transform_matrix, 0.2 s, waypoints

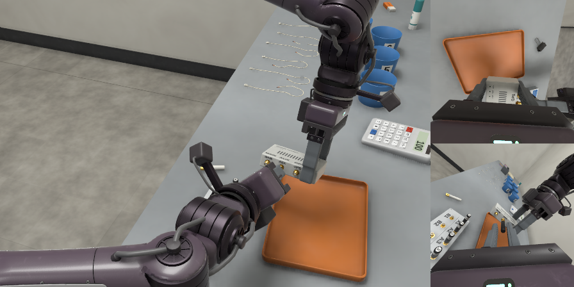R 560 237 137, 15 93 -35, 69 16 71, 19. L 619 307 114, -5 -34 -94, -14 -93 34, 64. Camera 664 -302 642, -27 73 -63, 94 34 0
right matrix: -0.713 0.685 0.148 0.560 0.343 0.156 0.926 0.237 0.611 0.711 -0.346 0.137; gripper: 0.019
left matrix: 0.988 -0.145 -0.053 0.619 -0.154 -0.928 -0.340 0.307 0.000 0.345 -0.939 0.114; gripper: 0.064

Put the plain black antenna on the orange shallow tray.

right matrix: -0.714 0.684 0.149 0.560 0.343 0.157 0.926 0.237 0.610 0.713 -0.346 0.137; gripper: 0.000
left matrix: 0.988 -0.144 -0.055 0.618 -0.154 -0.927 -0.341 0.306 -0.002 0.345 -0.939 0.115; gripper: 0.055
